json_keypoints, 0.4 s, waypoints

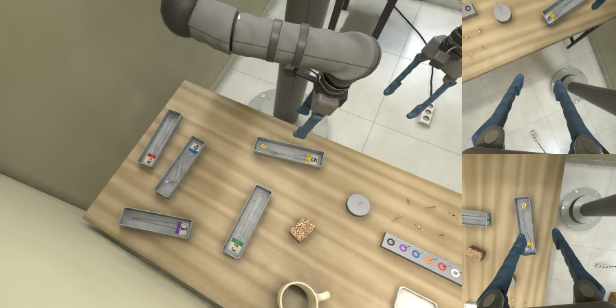R 505 -154 118, -7 -21 -98, -93 36 -1, 59. L 501 108 136, 13 -33 -93, -94 -35 0, 70. Camera 874 -354 772, -43 0 -90, 14 99 -7
{"right": {"points": [513.7, -129.6, 235.4, 541.9, -168.8, 118.6, 467.9, -139.8, 118.1]}, "left": {"points": [485.7, 148.6, 247.8, 458.6, 92.8, 135.7, 542.8, 124.0, 135.8]}}

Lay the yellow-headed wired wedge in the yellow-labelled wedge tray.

{"right": {"points": [485.4, -135.0, 257.0, 511.9, -174.5, 139.9, 438.0, -145.2, 140.3]}, "left": {"points": [485.6, 148.5, 247.8, 458.6, 92.8, 135.6, 542.8, 124.0, 135.8]}}
